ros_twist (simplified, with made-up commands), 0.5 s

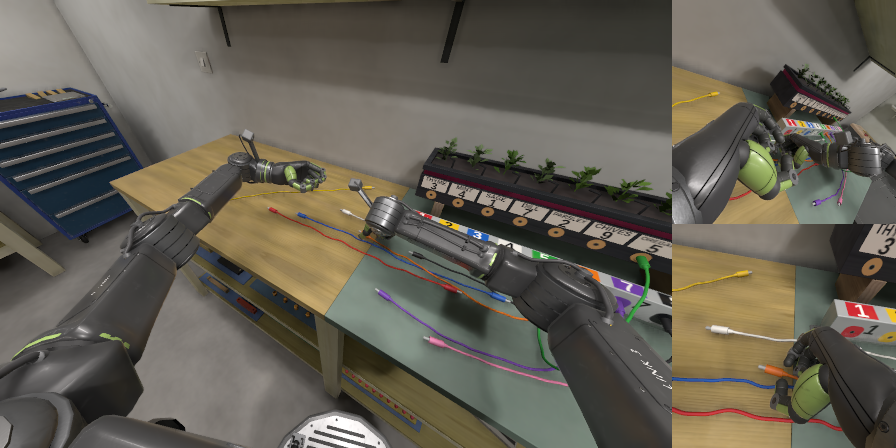R 589 18 29, 17 41 -90, 81 -57 -11, 9, tips 17 30 106, 18 64 108, 6 44 74, -10 40 66, -22 39 60. L 590 161 176, -51 -83 -21, -85 53 -1, 9, tips 18 -30 107, 18 -63 107, 6 -44 74, -10 -40 66, -21 -39 60. Base. Camera 106 18 504, 72 14 -68, 20 -98 0

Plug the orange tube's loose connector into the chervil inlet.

right_twist: {linear: {x: 0.002, y: -0.004, z: -0.001}, angular: {x: 0.00, y: 0.00, z: 0.00}}
right_gripper: {position: 0.009}
right_thumb: {thumb_x: 0.000, thumb_y: 0.000, thumb_z: 0.000}
right_index: {index_x: 0.000, index_y: 0.000, index_z: 0.000}
right_middle: {middle_x: 0.000, middle_y: 0.000, middle_z: 0.000}
right_ring: {ring_x: 0.000, ring_y: 0.000, ring_z: 0.000}
right_little: {little_x: 0.000, little_y: 0.000, little_z: 0.000}
left_twist: {linear: {x: 0.001, y: -0.004, z: -0.002}, angular: {x: 0.00, y: 0.00, z: 0.00}}
left_gripper: {position: 0.009}
left_thumb: {thumb_x: 0.000, thumb_y: 0.000, thumb_z: 0.000}
left_index: {index_x: 0.000, index_y: 0.000, index_z: 0.000}
left_middle: {middle_x: 0.000, middle_y: 0.000, middle_z: 0.000}
left_ring: {ring_x: 0.000, ring_y: 0.000, ring_z: 0.000}
left_little: {little_x: 0.000, little_y: 0.000, little_z: 0.000}
cmd_vel: {linear: {x: 0.000, y: 0.000}, angular: {z: 0.000}}
